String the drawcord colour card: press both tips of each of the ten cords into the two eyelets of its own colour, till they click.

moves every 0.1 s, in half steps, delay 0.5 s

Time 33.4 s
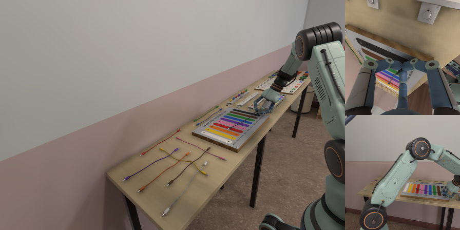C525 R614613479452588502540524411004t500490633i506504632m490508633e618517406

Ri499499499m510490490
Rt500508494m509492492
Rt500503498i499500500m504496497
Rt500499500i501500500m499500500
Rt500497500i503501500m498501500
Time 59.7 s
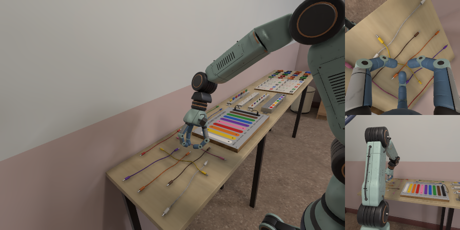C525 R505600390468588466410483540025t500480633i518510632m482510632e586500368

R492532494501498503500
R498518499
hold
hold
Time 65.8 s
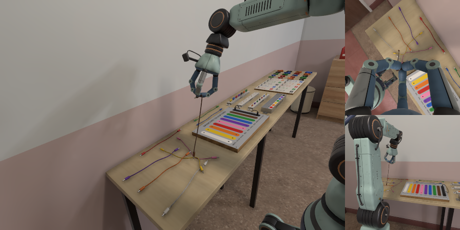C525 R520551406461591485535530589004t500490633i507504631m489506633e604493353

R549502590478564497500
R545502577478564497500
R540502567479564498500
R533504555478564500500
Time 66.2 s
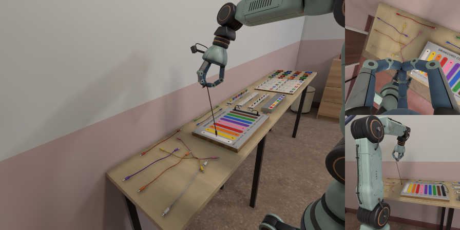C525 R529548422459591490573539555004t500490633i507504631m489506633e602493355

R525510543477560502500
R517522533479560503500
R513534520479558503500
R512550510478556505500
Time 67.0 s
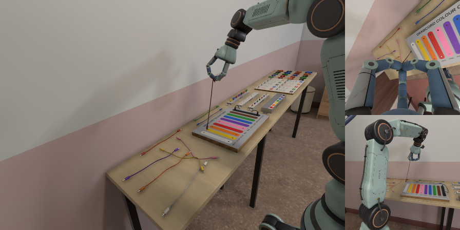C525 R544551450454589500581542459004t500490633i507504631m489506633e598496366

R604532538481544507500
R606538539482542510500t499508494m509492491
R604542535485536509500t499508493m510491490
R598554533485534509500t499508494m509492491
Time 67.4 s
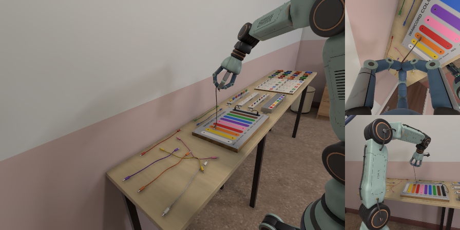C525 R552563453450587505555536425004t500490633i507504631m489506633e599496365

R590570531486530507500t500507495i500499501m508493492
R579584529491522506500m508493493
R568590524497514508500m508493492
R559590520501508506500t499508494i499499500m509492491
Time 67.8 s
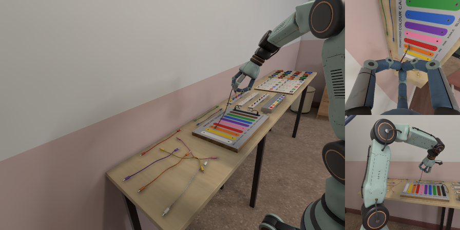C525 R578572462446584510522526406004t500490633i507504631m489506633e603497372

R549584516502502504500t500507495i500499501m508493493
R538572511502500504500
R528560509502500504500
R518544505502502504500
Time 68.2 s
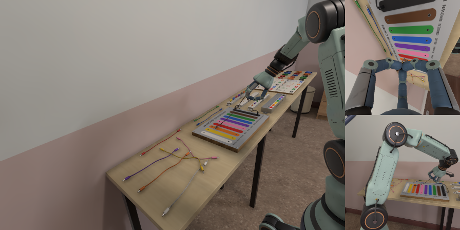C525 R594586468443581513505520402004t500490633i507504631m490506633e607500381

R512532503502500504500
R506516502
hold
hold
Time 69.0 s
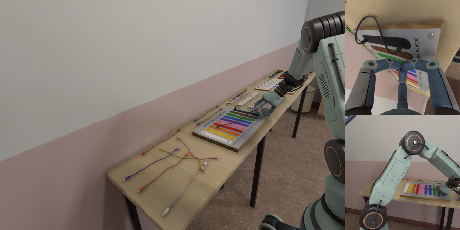C525 R607610472438577516502522402004t500490633i507504632m490506633e616510398

hold
hold
hold
hold
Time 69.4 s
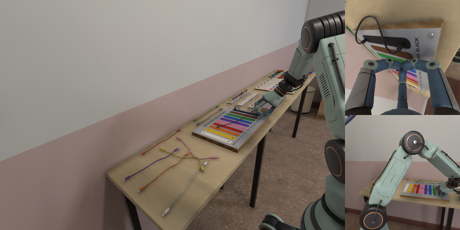C525 R607609472438577516502522402004t500490633i507504632m490506633e616510398

hold
hold
R499504497511502495500
R499510497518502490500
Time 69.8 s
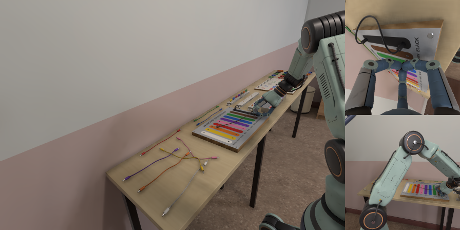C525 R607609472438577516502522402004t500490633i507504632m490506633e616510398

R499510497514500493500
R500510500
hold
hold
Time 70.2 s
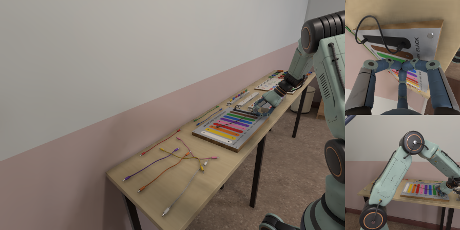C525 R607610472439577517502523403004t500490633i507504632m490506633e616510398

Ri499500500m509493491
R500502500t499508494i498499500m510492491
Rt499509493i497499499m511491490
hold
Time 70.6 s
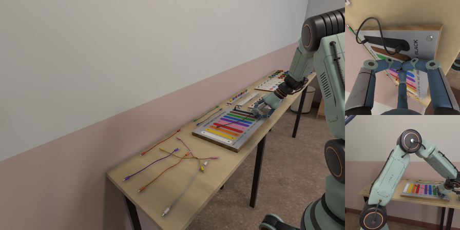C525 R607611472442578524502531405004t500490633i507504631m489506633e615508395

Ri498499500
Rt499509493
hold
hold
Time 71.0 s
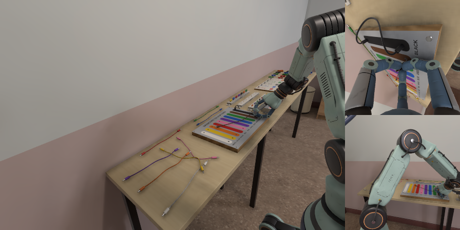C525 R607611472442578524502531405004t500490633i507503631m489506633e615508396

hold
R500498500
R500496500
R499496504504500498500t499508494i499499500m509492491
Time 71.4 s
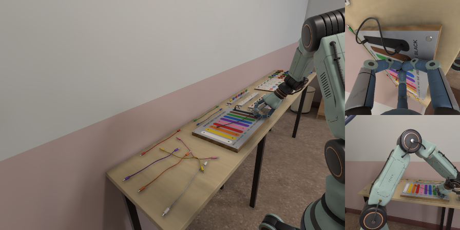C525 R607612472442578524502531405004t500490633i506504631m489506633e615508396

R498498506508500496500t500506495i500500501m508493493
R498502506
R499504502
R500506500501500498500
R500506500
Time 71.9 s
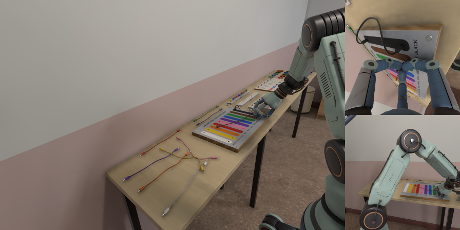C525 R607611472442578524502531405004t500490633i507504631m489506633e614508395

hold
hold
hold
hold
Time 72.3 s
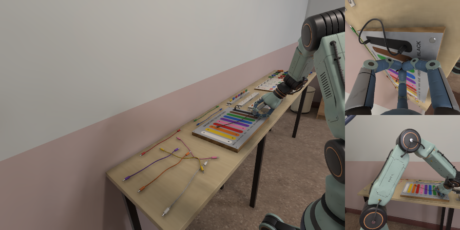C525 R607611473444578526503534406004t500490633i507504632m489506633e614508395

hold
R503500499498500499500
R503500499498500496500
R504502498
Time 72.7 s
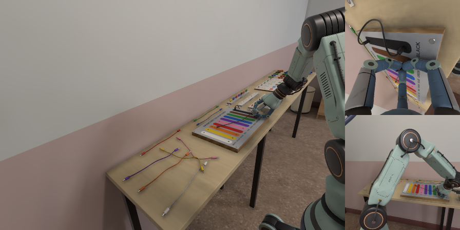C525 R607612473444578527503535406004t500490633i507504632m489506633e614508395

R504502498
Rt499508494i499498499m509493491
R504502501499500497500t500508495i493496494m510493492
R504502501499502494500t500508494i495497495m510492491
R502502501497502493500
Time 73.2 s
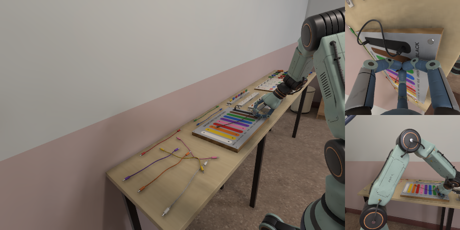C525 R607612473445580526504534406004t500489633i507504632m489506633e614507395

R498502499496500492500i498498498
R498502496497500491500i498499499
R499502497498500492500
R498504499497500493500
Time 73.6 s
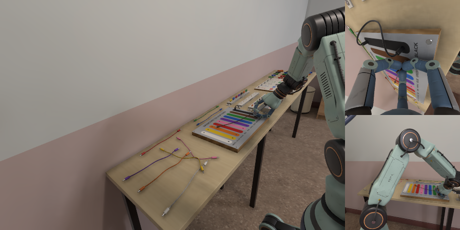C525 R608612473446580526504533406004t500489633i506503631m489506633e614507395

R501504503496500495500
R501504503496500495500
R502504501499500494500
R500504500499500494500t499509494i499499500
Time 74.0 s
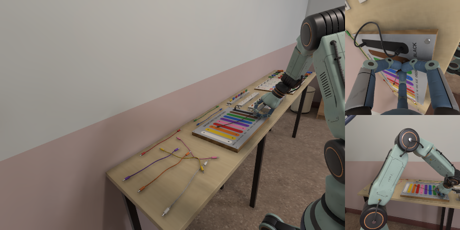C525 R608612473451584525505531405003t500489633i505503630m489507633e612507393

hold
hold
R501502498
hold
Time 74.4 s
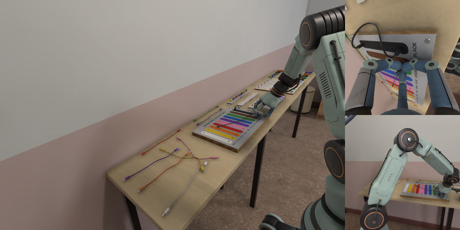C525 R608613473455586523506529404003t500489633i505503630m489507633e611507393

hold
Rm511491490
hold
hold
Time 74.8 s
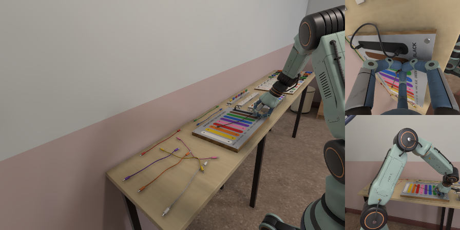C525 R608613473456587522507528404003t500490633i505503630m489507633e611507393

hold
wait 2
Rt500505497i500499500m506495495
Rt500501500i500499500m501499500
Rt500498500i502501500m498501500
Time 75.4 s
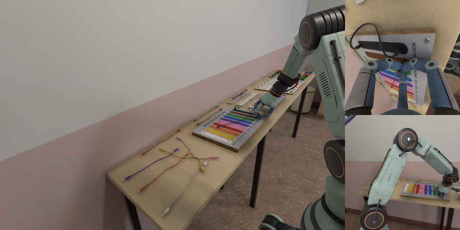C525 R608613473456587522507528404003t500490633i505503631m490507633e611506393

Rt500496500i504502500m496502500
Rt500492500i509505501m493504500
Rt500493500i508505502m494503500
Rt500496500i507504502m498500500
Ri506504502
R499500502497494491500i506504502
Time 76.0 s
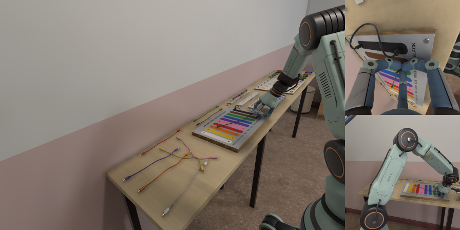C525 R608613472456587522507528404005t500488633i506503631m489508633e611506393

R496498502490482475500i506504503
R493496503488474463500i505503503
R492494504487470458500i501500501
R492492504487470458500i499499499
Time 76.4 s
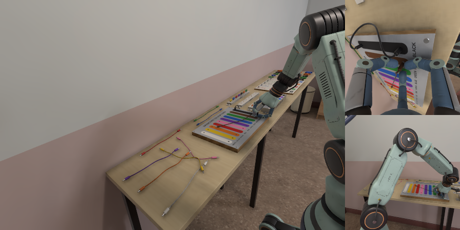C525 R608613473457587522507528404019t500481633i512507631m483510633e611506393

R492492504487470455500i498499499
R495494504490478465500
R498496503495488482500
R500500500
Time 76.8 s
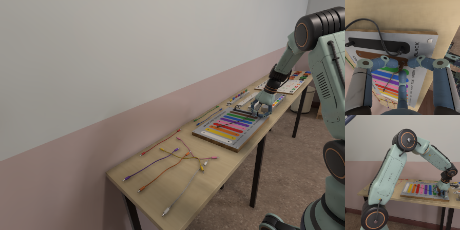C525 R607613473473596511525518405023t500481633i518511634m484509633e608507393

hold
hold
Rt500505500i495497500m505497500
R503500499
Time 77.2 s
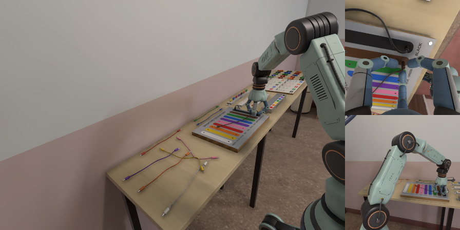C525 R607611473500600500546500411022t500481633i516510633m484509633e602509396

Rt500505500i495497500m505497500
Rt500505500i495497500m505497500
R498500499t500505500i495497500m505497500
Rt500505499i495497499m500500499
R498504499t500501499i499499499m501499499
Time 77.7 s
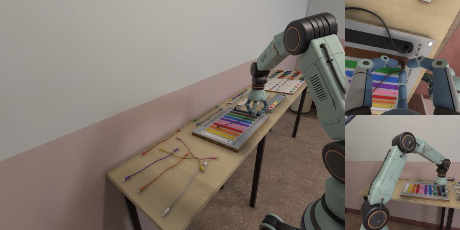C525 R607612473500600500546500411019t500482633i515509633m485509633e602510396

R498508499t500508494i489494491m511494491
R500510500t500513489i482489483m519489484
R500510500t500519485i476486475m525486475
R500512500
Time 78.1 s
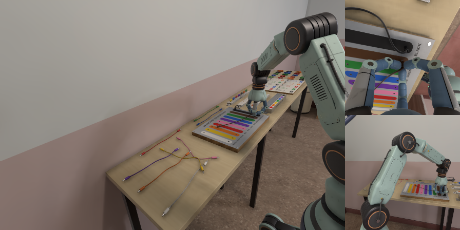C525 R607611473500600500546500411005t500489633i509505634m491505634e602509396

R500516500
R500518500
R500516500
R500516500
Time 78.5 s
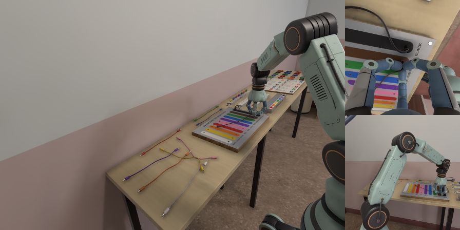C525 R607612473500600500546500411003t500491632i508505632m491505632e602510396

R500518500
hold
hold
R500510500t500516487i478487479m522487479
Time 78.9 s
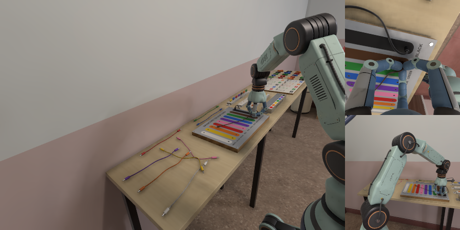C525 R607613473500600500546500411003t500491632i509505632m491505632e602510396

R500504500t500505494i489493490m511494490
R500500500t500493500i504502498m497502498
R500498500t500488502i509505501m491505501
R500494500t500488502i511507501m489506501
R500488500t500493501i508505502m492505502
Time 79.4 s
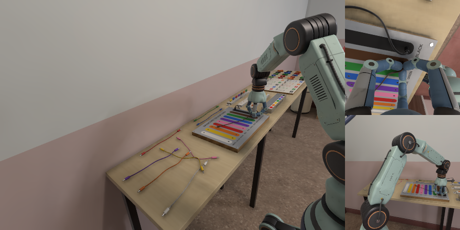C525 R607613473500600500546500411003t500491632i509505632m491505632e602510396

R498476499t500499500i503502501m497502501
R494464498500496500500
R482454495499472504500m501500500
R468450491498442511500
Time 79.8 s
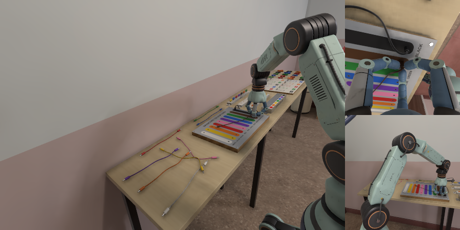C525 R607613473500600500546500411016t500482633i513508632m487508631e602510396

R458464487498420513500
R454482486500410514500
R455494485501408517500
R455498485504406519500
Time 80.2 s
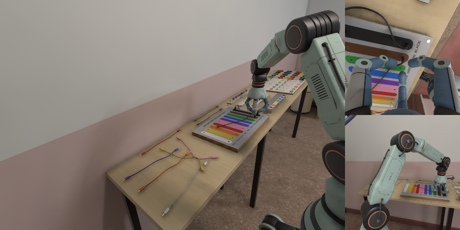C525 R606607472500600500549500413026t500479633i519511633m481511633e602508394

R457500486507406522500
R458500487509406523500
R460502488512406522500
R463502487515406522500
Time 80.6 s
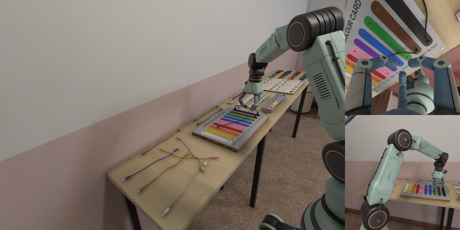C525 R595600469490599496593508465026t500479633i519511633m482511633e601506391

R463500487518408524500
R462500489518410527500
R460500488521410526500
R461502486523410527500
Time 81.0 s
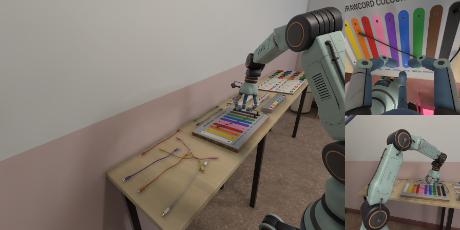C525 R586600466480598492594521526026t500479633i519511633m482511633e600506390

R459500485527410528500
R458500487529412529500
R457502486531414530500
R455504485532414531500
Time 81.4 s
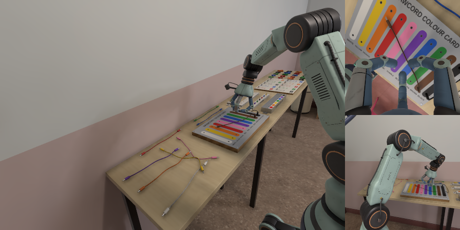C525 R577600463470595488550526582026t500479633i519511633m482511632e599507391

R451508484535418530500
R451512484533426529500
R464518488524448521500
R480522494514470512500
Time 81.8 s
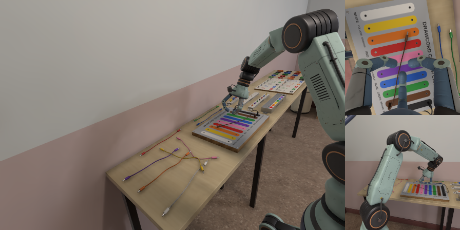C525 R568600460461591484483510598026t500479633i519511633m482511632e598507391

R492514497506488506500
hold
R501500498500500500500
hold
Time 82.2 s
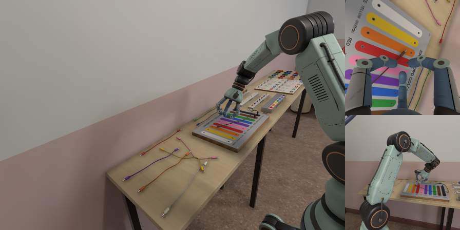C525 R557602457452586481434479572026t500479633i519511633m482511632e597508392

R500502500i499499499m500499500
R492512497t500505497i492496495m507496496
R481524492t500503500i497498500m503498500
R478536490500502500500t500507496i491495495m509495495
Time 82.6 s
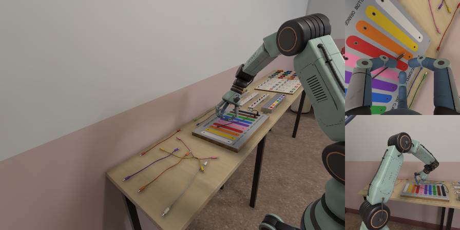C525 R556605456451585480428474565026t500479633i519511633m482511632e596509393

R479540491t500499501i501501502m499501502
R487534494t500499501i502501502
R494524498m496502503
R500512500t500499501
hold
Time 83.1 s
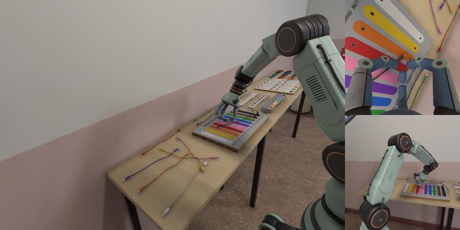C525 R554607455451585480428474565017t500483632i514508631m486508631e595510394

R500502500
hold
Rt500505501i496497500m503497501
Rt500505500
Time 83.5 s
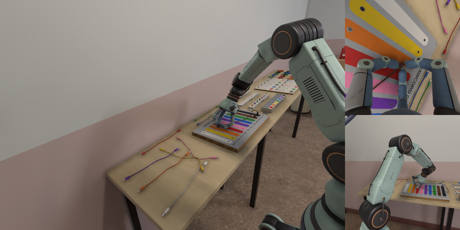C525 R551615454451585480429474565018t500483632i515509632m486509632e593512396

Rt500505500i495497500m504497500
Rt500505500i495498500m504497500
Rt500504500i495498500m504497500
Rt500499500i495497500m500499500
Rt500502498i498499498m503497497
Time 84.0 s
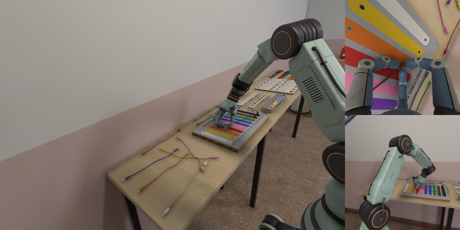C525 R551615454451585481429474565012t500486633i512507633m488508633e593512396

Rt500504496i497498497m505495495
hold
R500502500t500505496m506495495
Ri500500501m505495495
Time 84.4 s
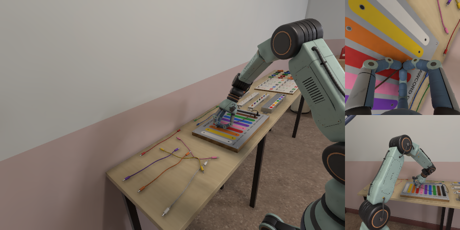C525 R551615454451585481429474565006t500489634i508505633m490507634e593512396

Rt500505497m505494495
hold
hold
R509490504t500507495i499500501m507492493
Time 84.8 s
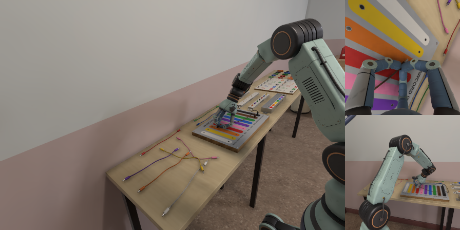C525 R551615454451585481429474565003t500489633i506503630m491507633e593512396

R522476507501500498500t500508494i498499500m508491491
R538458515502502494500t500506496i501501502m505492494
R547444526502502487500
R553436547503504478500t500506495
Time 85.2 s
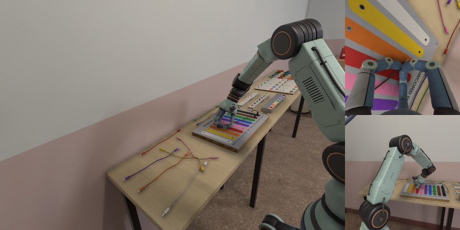C525 R551615454451585481429474565003t500489633i505503629m491507633e593512396

R552434566505506470500t500507495i500500502m506491493
R550436581508506467500i499499501m507491492
R544440589507506464500t500508494i498498500m508490491
R543444591508508462500i497498499
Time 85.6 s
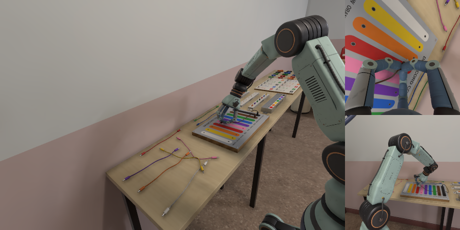C525 R557608457453586482429475566003t500489633i505503630m491507633e595510394

R548446591510510459500
R555454587512510460500i498499500
R565460584513508458500
R574470577513508458500
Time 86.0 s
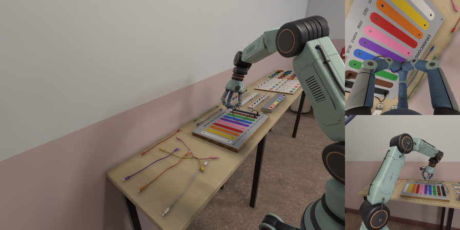C525 R569594472473595487428489568004t500489633i506504631m491506633e597511396

R581480573516508458500
R590490567515508459500i499499500
R595498560516508461500
R591512555515508462500
